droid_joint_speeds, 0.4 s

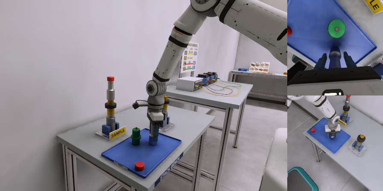R joints 4 52 102 0 26 -56, 590 -42 49, -1 0 -100, 78 -62 -1, 55. Torso joints 555. Base. Camera 170 548 417, 62 -75 -24, -76 -65 5

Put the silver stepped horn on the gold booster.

[0.00, 0.00, 0.00, 0.00, 0.00, 0.00, 0.86, 0.000, 0.000, 0.000, 0.000]
